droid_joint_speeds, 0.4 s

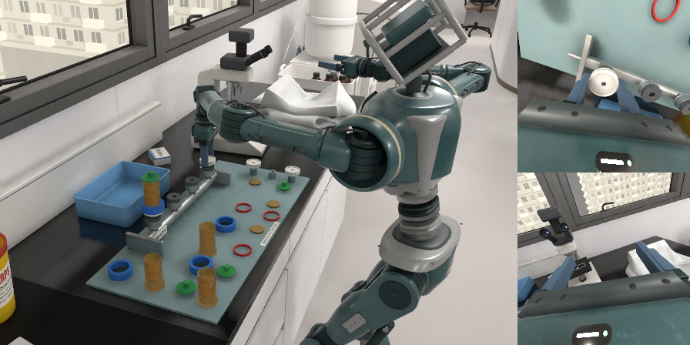R joints 70 103 -70 127 2 -24 -87, 491 -428 1195, 100 1 -1, 1 -100 1, 110. L joints 95 16 -101 54 -80 84 -120, 602 128 970, 0 -2 -100, -39 92 -2, 49. Torso joints 405. Base. Camera -373 1225 1662, 51 -73 -45, -81 -59 3

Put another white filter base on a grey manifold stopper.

[0.00, 0.01, -0.01, 0.00, -0.01, 0.00, 0.01, 0.00, 0.04, 0.01, 0.01, 0.02, 0.01, 0.03, 0.01, 0.42, 0.000, 0.000, 0.000, 0.000]
